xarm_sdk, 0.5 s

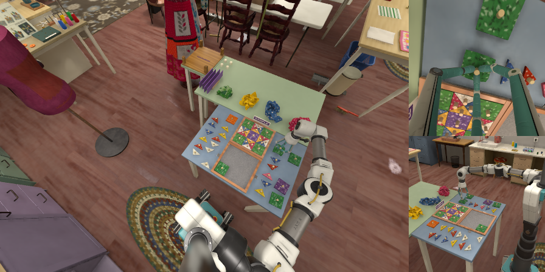R 751 -79 38, -1 0 -100, -100 3 1, 9, tips 0 -11 199, 9 5 199, -9 5 199. Base. Camera 91 38 1035, 33 32 -89, 68 -73 -1
arm.set_servo_cartesian([750.8, -79.3, 38.0, 179.6, 0.0, -91.8])
arm.set_gripper_position(42)
arm.move_thumb(0.0, -11.0, 198.6)
arm.move_index(9.3, 5.2, 198.5)
arm.move_middle(-9.1, 5.0, 198.5)
base.move(0.0, 0.0, 0.0)

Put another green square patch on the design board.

arm.set_servo_cartesian([702.8, -30.0, 92.4, 179.5, 0.0, -91.8])
arm.set_gripper_position(0)
arm.move_thumb(0.0, -7.5, 197.6)
arm.move_index(5.0, 2.7, 197.4)
arm.move_middle(-4.9, 2.6, 197.4)
base.move(0.1, 0.0, 0.0)
